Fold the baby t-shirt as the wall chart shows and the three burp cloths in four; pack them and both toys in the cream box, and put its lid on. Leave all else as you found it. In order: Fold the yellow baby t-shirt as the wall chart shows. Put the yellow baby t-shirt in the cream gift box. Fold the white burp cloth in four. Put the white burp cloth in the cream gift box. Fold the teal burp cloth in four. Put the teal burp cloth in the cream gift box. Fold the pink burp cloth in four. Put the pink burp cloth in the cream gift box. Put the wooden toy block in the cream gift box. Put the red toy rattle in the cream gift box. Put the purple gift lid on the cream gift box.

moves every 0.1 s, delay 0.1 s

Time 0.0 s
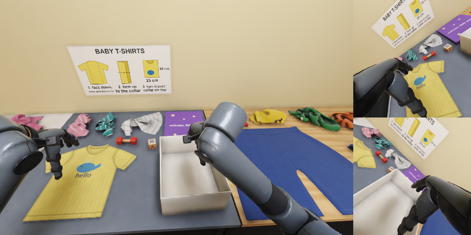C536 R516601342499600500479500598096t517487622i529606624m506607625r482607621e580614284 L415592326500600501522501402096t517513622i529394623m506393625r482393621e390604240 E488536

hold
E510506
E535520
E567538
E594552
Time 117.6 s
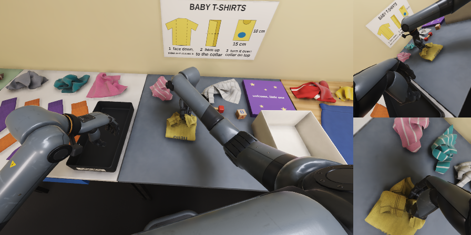C553 R506655369491577437510564576027t517526624i526569625m506569624r486568621e549606301 L439616318501600500454501411036t516480624i526428625m506427625r485427621e388599221 E486553

hold
hold
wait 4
R500497503501500500500
R501494506502500499500
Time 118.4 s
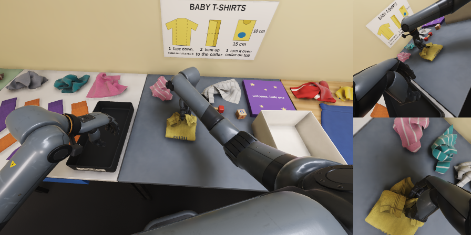C553 R506655370491577437510564577030t517523623i526570625m506570624r485570621e549606301 L439616318501600500454501411036t516480624i526428625m506427625r485427621e388599221 E486553

R501490509503500499500
R501487510505500499500
R500482507507501499500
R500479501509500499500
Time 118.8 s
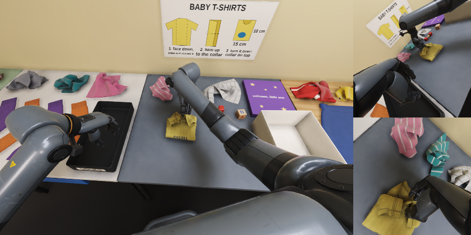C553 R506650373492581442511559580030t517523623i526570625m506570624r485570621e549605302 L439616318501600500454500411036t516480624i526428625m506427625r485427621e388599221 E486553

R499476495511500499500
R498474490512500498500
R498476487512500498500
R498481485512500498500t500502500i500497500m500498500r500498500
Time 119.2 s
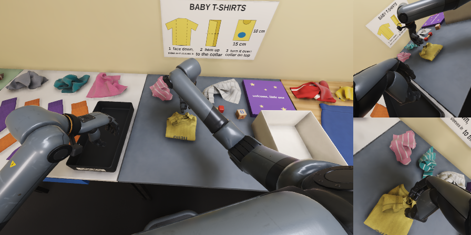C553 R505640372494590456512544589030t517523623i526570625m506570624r485570621e552609298 L439616318501600500454500411036t516480624i526428625m506427625r485427621e388599221 E486553

R497489484512500498500t501506499
R497495483511500498500t500501500i500498500r500498500
R496499481511500498500t500501500i500499500m500499500r500496500e514510481
R496501478512499498500t500507499i500495499m500498499r501494500
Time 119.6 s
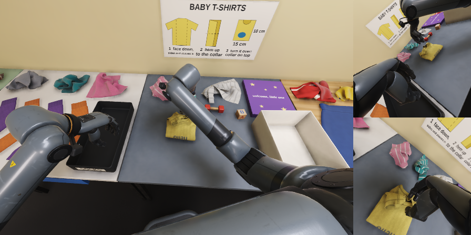C553 R505636365496596473513527595025t517526623i525568625m506568624r486568621e557614290 L439616318501600500454500411036t516480624i526428625m506427625r485427621e388599221 E486553

R496503476512499498500t500500501i500498500m500498500r500498500
R496503475511500498500t500502500i500496500m500496500r500495500
R495504476510500499500t500502501i500497501r500495500
R496505478509500499500t500504500i500496500m500496500r500495500
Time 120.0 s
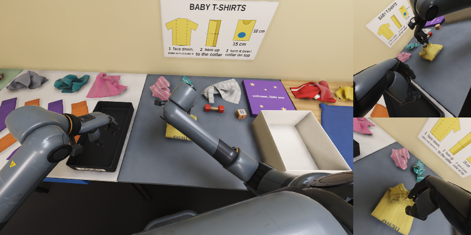C553 R503637355499600491513509599019t517529623i525564625m506565624r486562621e563618281 L439616318501600500454500411036t516480624i526428625m506427625r485427621e388599221 E486553

R497504482507500499500t500504500i500495500m500496500
R498503488504500499500t500504500m500496500
R499502494502500500500t500502499i500498499m500500501
Rt501512496i499493497m500497499
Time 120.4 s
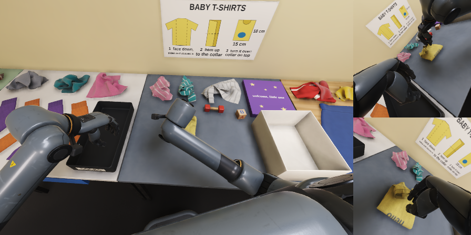C553 R502638349500600500514500599009t517534624i525559625m506560624r486559621e567620274 L439616318501600500454501411036t516480624i526428625m506427625r485427621e388599221 E486553

R500500500t500502500i500499500m500499500
Rt501510498i500495499m500497499
Rt502516494i499491497m500495498
Rt499495501i500503501m500499500
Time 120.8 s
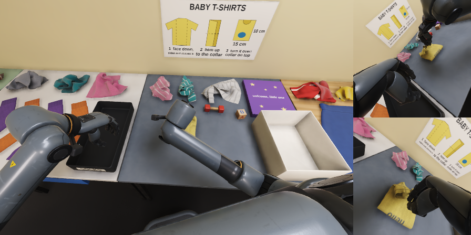C553 R502638349500600500514500599000t518542622i524554623m506558624r486559621e567620273 L439616318501600500454501411036t516480624i526428625m506427625r485427621e388599221 E486553

Rm500501501
R501501500
hold
Rt500499501
